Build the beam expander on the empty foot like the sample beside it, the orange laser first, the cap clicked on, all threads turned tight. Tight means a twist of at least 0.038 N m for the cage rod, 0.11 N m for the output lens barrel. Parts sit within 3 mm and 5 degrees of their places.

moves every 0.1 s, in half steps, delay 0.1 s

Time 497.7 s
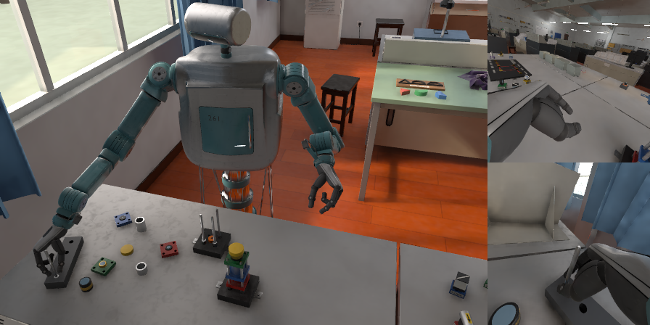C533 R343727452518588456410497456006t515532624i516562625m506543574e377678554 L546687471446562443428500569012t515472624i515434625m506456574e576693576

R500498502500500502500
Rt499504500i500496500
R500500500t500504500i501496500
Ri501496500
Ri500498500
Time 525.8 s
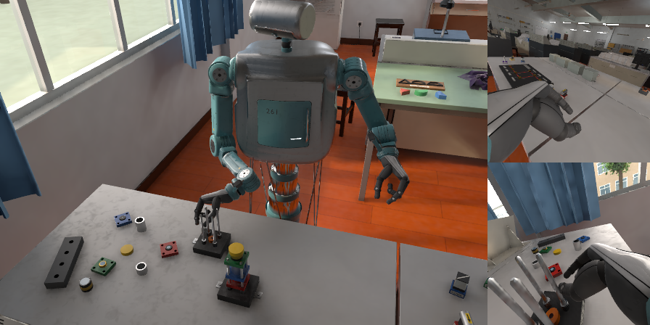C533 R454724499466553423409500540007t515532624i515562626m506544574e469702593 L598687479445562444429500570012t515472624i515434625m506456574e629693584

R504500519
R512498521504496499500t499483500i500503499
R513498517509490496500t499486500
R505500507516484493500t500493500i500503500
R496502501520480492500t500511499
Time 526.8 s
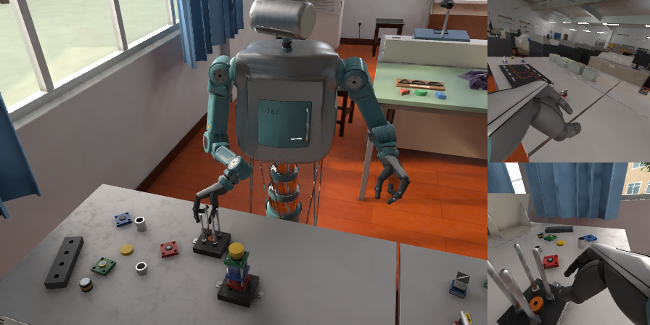C533 R455725502490575435401500515012t515527624i515565626m506544574e459701597 L598687479445562444429500570012t515472624i515434625m506456574e629693585

R499502496527474498500
R499502496527472500500
R499502496522470501500e462490487
R497504495518466502500
R499506496514464501500
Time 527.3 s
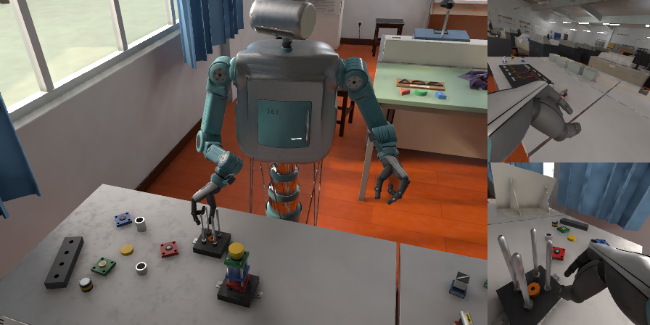C533 R455726502504587452400500493012t515528624i515565626m506544574e453700594 L599687479445562444429500570012t515472624i515434625m506456574e629693585

R499506496510464502500
R499506496508464502500
R498506498506464501500
R500506498506468501500
R500504498503476503500
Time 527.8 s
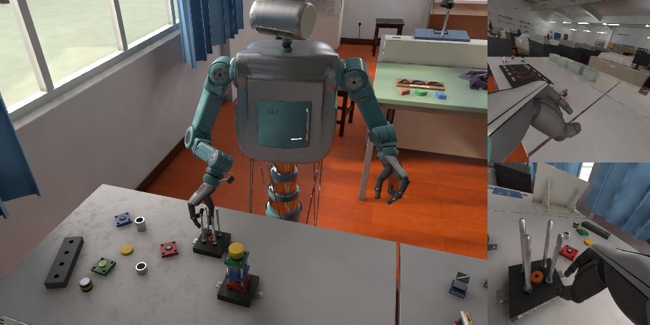C533 R455728501517592464409500458012t515528624i515565626m506544574e441695596 L598687479445562444429500570012t515472624i515434625m506456574e629693584

R500502498502484500500
R500502500502492500500
hold
R500500500500498500500
hold
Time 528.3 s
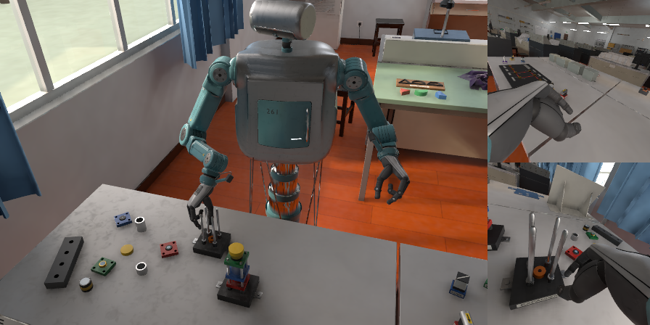C533 R456728501519593468414500449012t515528624i515565626m506544574e438694596 L598687479445562444429500570012t515472624i515434625m506456574e629693584

hold
hold
R503504495
R507510489
R508512483
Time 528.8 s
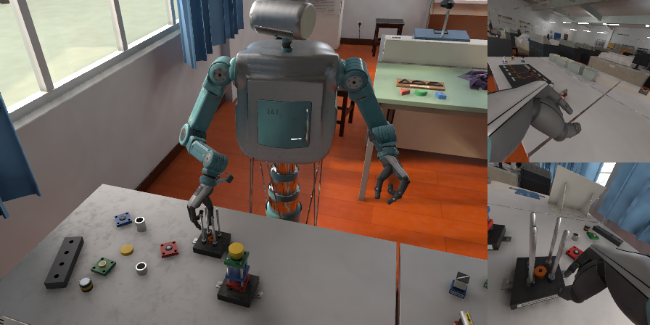C533 R456729500520593468415500448012t515528624i515565626m506544574e439694596 L598687479445562444429500570012t515472624i515434625m506456574e629693584

R510510482
R510506482e509500479
R510504484e506500481
R507504485e507502485
R507502489500502500500e507502487
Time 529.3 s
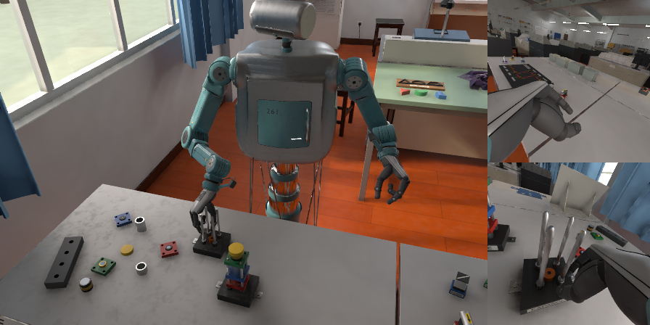C533 R459731496520593468415500448012t515528624i515565626m506544574e441695591 L598687479445562444429500570012t515472624i515434625m506456574e629693584

R503500495e504500493
hold
hold
Rt500502500i500497500
Rt500504500i500494500
Rt500504500
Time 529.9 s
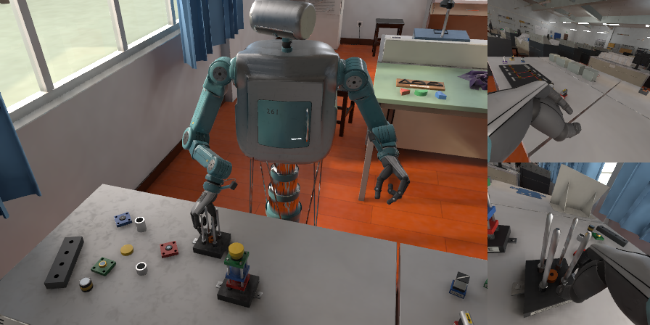C533 R459731495519593468414500449009t515529624i515563626m506544574e442695590 L598687479445562444429500570012t515472624i515434625m506456574e629693584

Rt500504500i501494500
Rt500504500i501494500
Rt500504500i500499500
Rt500505499i501493498
Rt501517494i503482492m500500497
Rt503527488i506471486
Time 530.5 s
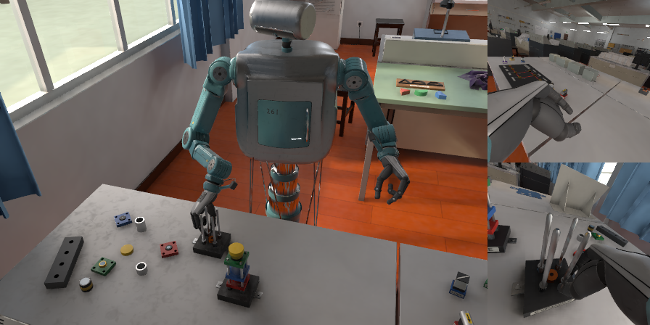C533 R459731495519593468414500449001t515535624i516557625m506544572e442695590 L598687479445562444429500570012t515472624i515434625m506456574e629693584

Rt503530486i506469484m500500497
Rt503531486i506469484m500500497
R502500500500502500500t503527488i506471486m500500497
R502500500500508500500t503520493i504478491m500500497
R502500500500516500500t502513495i503484494m500500497
R502500500500522500500t502515495i503483493m500500497
R502500500500528500500m500500497
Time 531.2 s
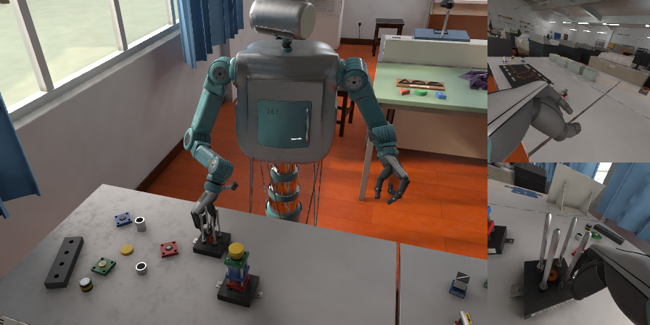C533 R459731495516593466410500456002t515534624i516558626m506544568e446696589 L598687479445562444429500570012t515472624i515434625m506456574e629693584

R504500501500532500500t503517494i503481492m500500497
R504500501500536500500t504520493i504478491m500500497
R504500501500536500500t505523491i504475489m500500497
R504500501500536500500t506526489i504473486m500501498
R504500501500536500500t507528487i506470484
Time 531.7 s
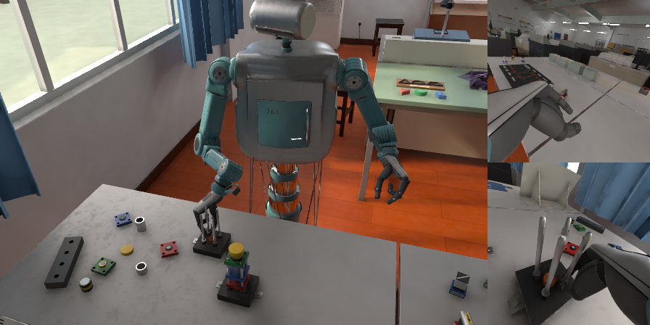C533 R459731495506593463401500484001t513535624i517557626m506545563e457699584 L598687479445562444429500570012t515472624i515434625m506456574e629693584

R504500501500536500500t508529487i505468483e538498469
R504500501502536500500i505469483
R503500503502532500500
R503500503500526500500
R502500500500520500500
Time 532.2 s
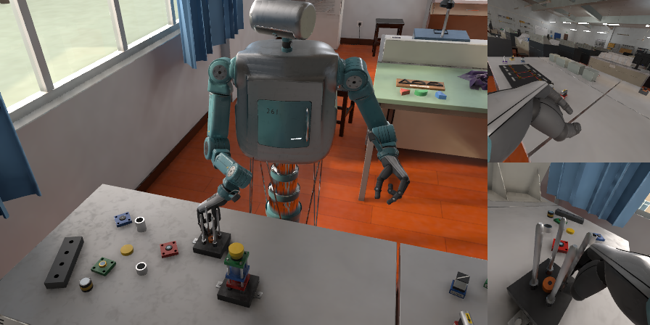C533 R459731495495593463401500515000t512536623i517557626m506545563e466698577 L598687479445562444429500570012t515472624i515434625m506456574e629693585

R502500500500512500500t510529487
hold
R502500502500502500500
Rt512529487i505469484
hold
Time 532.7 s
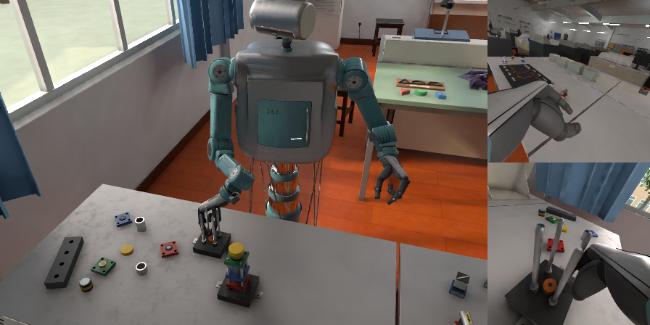C533 R459731495492593463403500522000t511536623i517557626m506545563e468698576 L598687479445562444429500570012t515472624i515434625m506456574e629693585

Rt509523491i503476489
Rt503508498i501491497
Rt499499500i500500499
Ri499501500
Rt500498500i499501500
Rt500498500i499501500
Rt501494500i499505499m500500502
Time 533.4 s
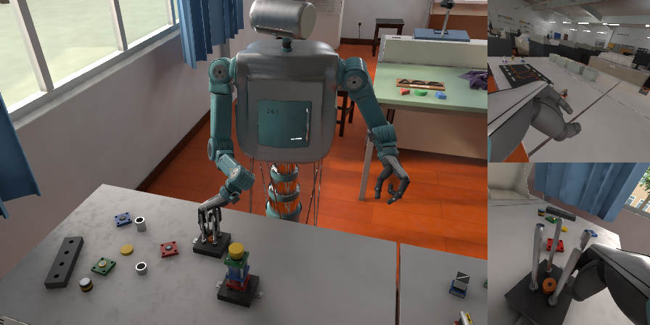C533 R460731495492593463403500522005t511533624i517560626m506545563e468698576 L598687479445562444429500570012t515472624i515434625m506456574e629693585

Rt502494501i499506499m500501504
Rt503497500i499505499m500499505
Rt503499501i499502500m500498507
Rm500499505
Ri500499500
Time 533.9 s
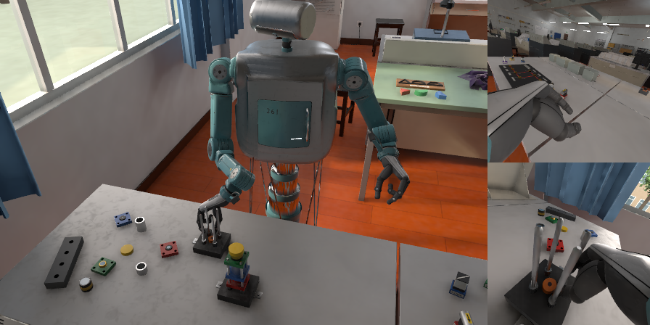C533 R460731495492593463403500522011t514529624i515566625m506544570e468698576 L598687479445562444429500570012t515472624i515434625m506456574e629693585

Rt501499500i500499500m500500502
R499498504500496500500i499500500m500500502
R500494510500492500500i499500500
R500488518500486500500m500500502
R500484527502480500500
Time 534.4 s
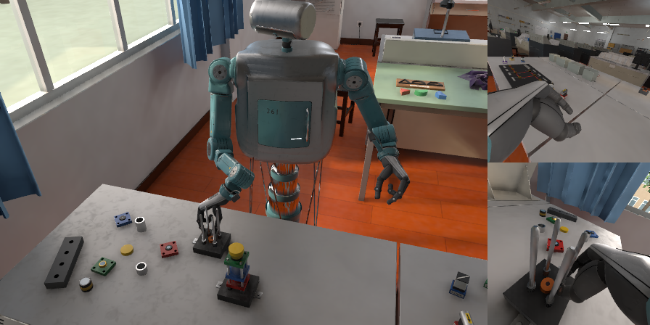C533 R460730497494593463401500517012t515528624i515566625m507544573e466699579 L598687479445562444429500570012t515472624i515434625m506456574e629693585

R502482529500476500500
R500482529500476500500
R500486520500482500500
R499492512500488500500e479500514
R501496506
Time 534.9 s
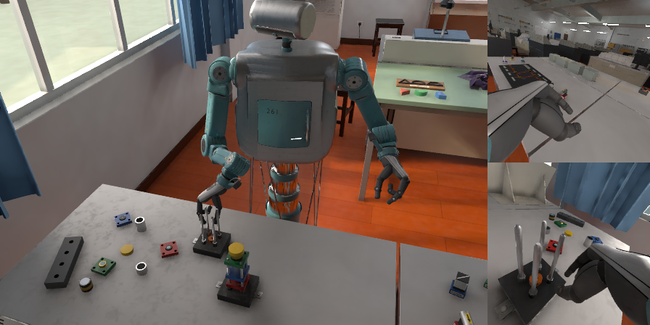C533 R460726503501593462400500499012t515528624i515566625m507544574e459700587 L598687479445562444429500570012t515472624i515434625m506456574e629693585

hold
hold
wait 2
R495500505498498500500t500495500i500505500
R487502511496496501500t500489500i500511500
R473504521492496500500t500484500i500516500
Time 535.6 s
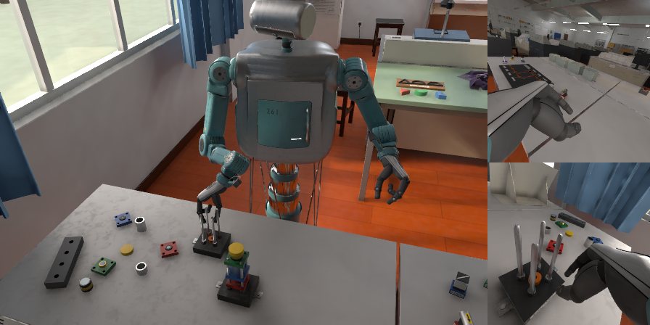C533 R459725504501592462400500498015t515526624i515568625m507544574e457700590 L599687479445562444429500570012t515472624i515434625m506456574e629693584

R459504528486494499500t500482500i500518500
R443506534480490500500t500483500i500517500
R430508538474488498500e425474596
R420508529472486498500e420462593
R417510514472486496500e427454578
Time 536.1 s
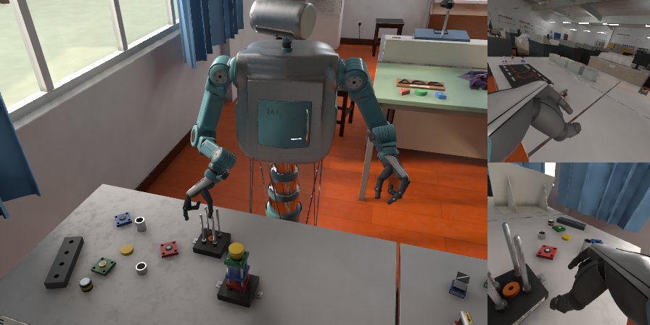C533 R446727512506585447401500489049t515503625i515591626m507544574e441695610 L598687479445561444429500570012t515472624i515434625m506456574e629693584

R421510488472486496500e442460549
R428510463470486495500e459470518
R440510446472486496500e473486492
R452508438475488494500e487496477
R464508441477490495500e496504470
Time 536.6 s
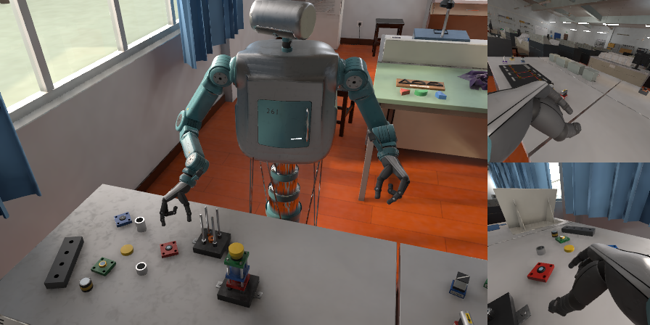C533 R427729504517568429403500477051t515502625i515592626m507544574e431689614 L598687479445562444429500570012t515472624i515434625m506456574e629693584

R474506449482492496500
R485504466488494497500
R492500480492496498500
R496500491
hold
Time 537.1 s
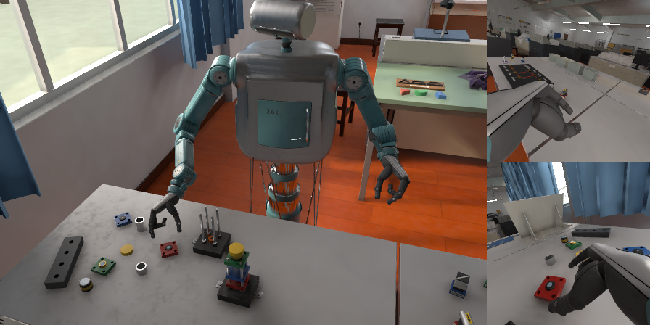C533 R422730494524559422404500471051t515502625i515592626m507544574e431689609 L598687479445562444429500570012t515472624i515434625m506456574e629693584

R500502498
hold
hold
hold
R503504495
R505510487
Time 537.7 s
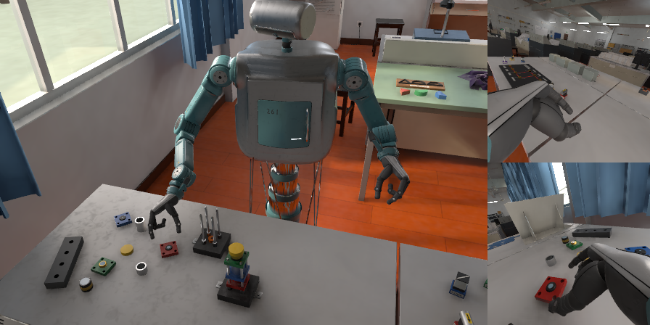C533 R422730493523558422404500471051t515502625i515592626m507544574e432690609 L598687479445562444429500570012t515472624i515434625m506456574e629693584

R509518479
R510524474498500500500
R510522475
R506516481
R505514485
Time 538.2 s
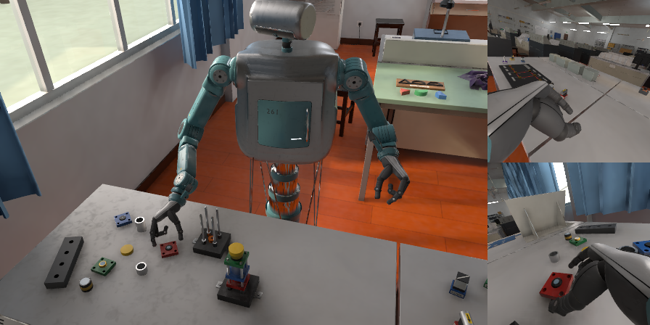C533 R425735487524558422404500471051t515502625i515592626m507544574e437693603 L598687479445562444429500570012t515472624i515434625m506456574e629693584

R505514485
R503512486
R503510488
R502506492
hold
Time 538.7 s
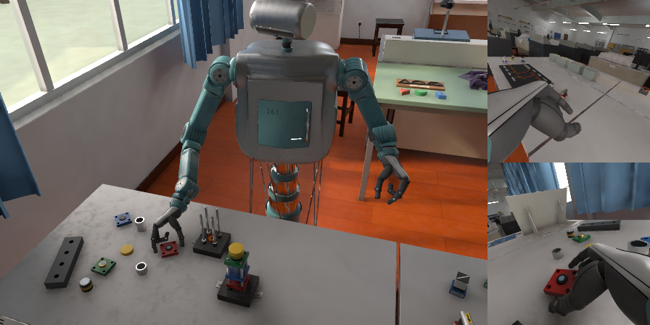C533 R426738484524558422404500471051t515502625i515592626m507544574e439695599 L598687479445562444429500570012t515472624i515434625m506456574e629693584

R500500500
Rt500502500i500498500
Rt500504500i500496500
Rt500504500
Rt500504500i500496500
Rt500504500i500496500
Rt500504500i500496500
Rt500504500i500496500
Rt500504500i500496500
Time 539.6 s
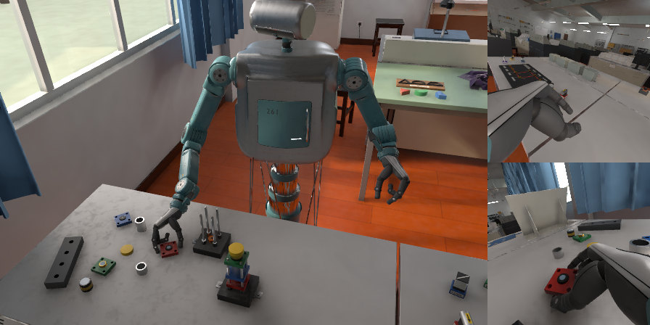C533 R426738484524558422404500471039t515510625i515583626m507544574e439695599 L598687479445562444429500570012t515472624i515434625m506456574e629693584

Ri500496500
Rt500503500i500495500
Rt500503500i500495500
Rt500503500i500500499
Rt501507499i501493499
Rt501515498i501485498m500500497
R500498500t502522496i503477496
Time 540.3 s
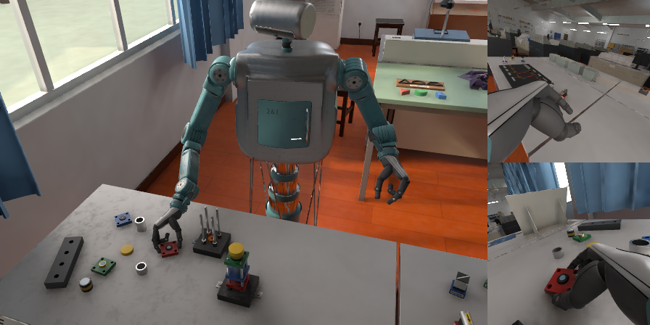C533 R426738484524558422404500471034t515513624i515580625m507544574e439695599 L598687479445562444429500570012t515472624i515434625m506456574e629693584

R500490500i502478496m500500497
R500478500t502523496i503476495m500500497
R500464500m500500497e476488505
R500456500m500500497e472484506
R500462500e479486503
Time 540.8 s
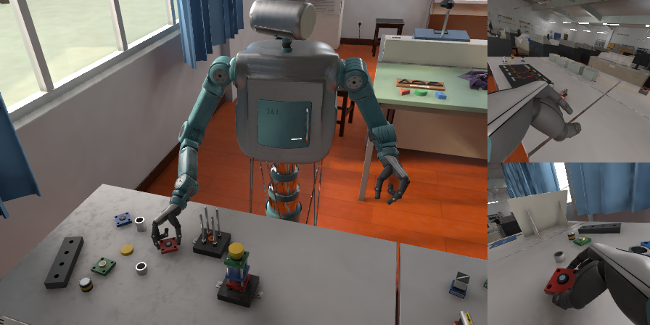C533 R425731484523558422404500471033t515514624i516579625m507544568e435693600 L598687479445562444429500570012t515472624i515434625m506456574e629693584

R502474500m500500497
R500484500
hold
Rm500500497
hold
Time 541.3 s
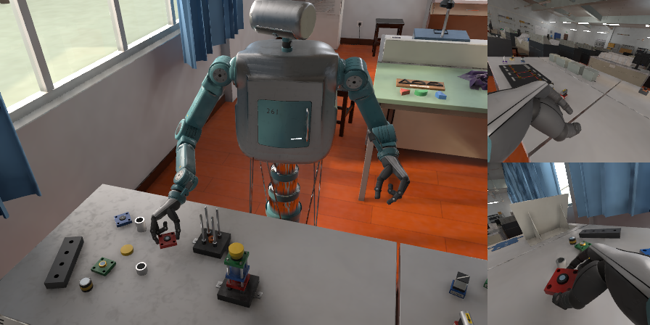C533 R426728484524558422404500471033t515514624i516579625m507544565e434691600 L598687479445562444429500570012t515472624i515434625m506456574e629693585

hold
R502494500
R504488501500496500500
R506476501500490500500
R508464502500486500500
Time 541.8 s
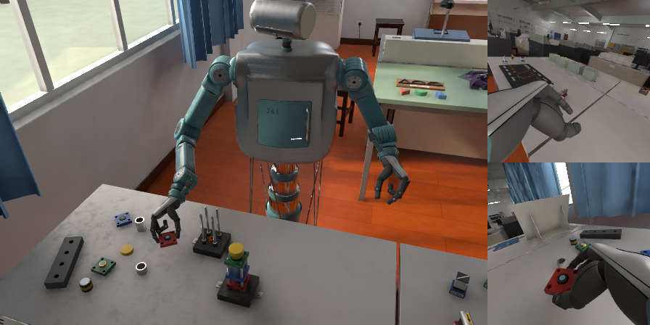C533 R426725484526558423405500468033t515514624i516579625m507544563e431690601 L598687479445562444429500570012t515472624i515434625m506456574e629693585

R510450502500480500500
R512440501500476500500
R516428500500470500500e428434500
R522420501500466500500e423420495
R526416502500464500500e428412492
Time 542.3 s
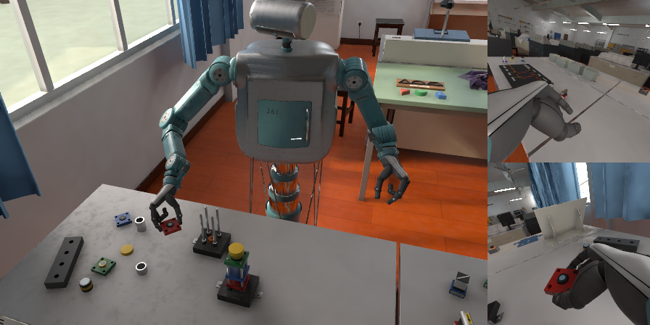C533 R431708484543558431415500447033t515514624i516579625m507544563e416676602 L598687479445562444429500570012t515472624i515434625m506456574e629693585

R532420503500462498500
R536426502500462498500
R538436502500464500500
R540450503500468500500
R542462503500472500500
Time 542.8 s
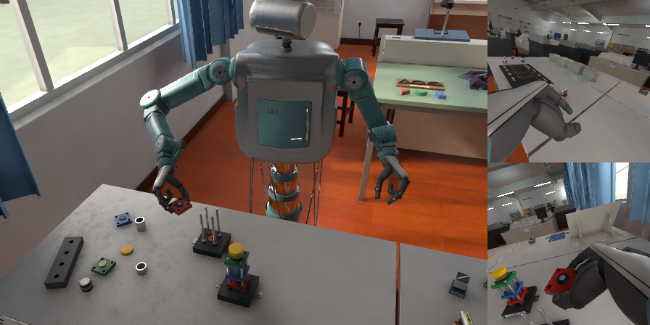C533 R442691486563558448436500423033t515514624i516579625m507544563e404656598 L598687479445562444429500570012t515472624i515434625m506456574e629693585

R548478505500474500500
R554490506500474500500
R558500507500474500500
R556506506500476500500
R544514504500478498500
